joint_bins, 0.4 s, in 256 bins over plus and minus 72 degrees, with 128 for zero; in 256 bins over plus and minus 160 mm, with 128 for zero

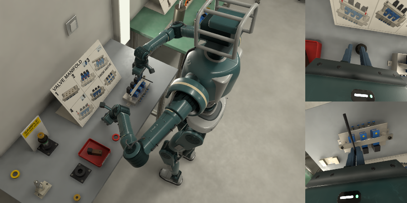R joints 64 14 -81 96 -115 94 77, 401 8 116, 0 1 -100, -3 100 1, 5. L joints 41 76 -75 120 -151 47 63, 434 321 83, 58 -4 -82, -7 -100 -1, 24. Torso joints 484. Base. Camera -90 896 1419, 22 -50 -84, -87 -49 7

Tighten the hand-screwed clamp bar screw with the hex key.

136 121 119 121 135 122 55 0 128 128 128 128 128 128 128 55 128 128 128 128
